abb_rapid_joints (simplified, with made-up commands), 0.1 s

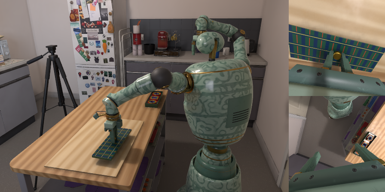R joints 151 34 -91 101 -95 135 -157, 387 -140 394, 0 0 -100, 0 100 0, 110. L joints 71 139 -95 110 125 -67 -150, 105 635 62, 0 0 -100, 73 -68 0, 23. Torso joints 223. Base. Camera -877 953 695, 83 -42 -36, -46 -89 -2
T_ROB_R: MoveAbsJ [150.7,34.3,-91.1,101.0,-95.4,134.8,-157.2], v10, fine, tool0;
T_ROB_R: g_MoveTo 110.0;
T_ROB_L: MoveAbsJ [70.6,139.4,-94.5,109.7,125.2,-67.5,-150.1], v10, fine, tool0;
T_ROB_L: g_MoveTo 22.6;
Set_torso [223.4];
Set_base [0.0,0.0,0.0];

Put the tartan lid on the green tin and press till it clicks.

T_ROB_R: MoveAbsJ [150.7,34.2,-91.1,100.9,-95.4,134.8,-157.2], v10, fine, tool0;
T_ROB_L: MoveAbsJ [67.9,140.1,-90.4,112.9,126.7,-68.5,-146.7], v200, fine, tool0;
T_ROB_L: g_MoveTo 9.6;
Set_base [0.0,-0.1,0.0];
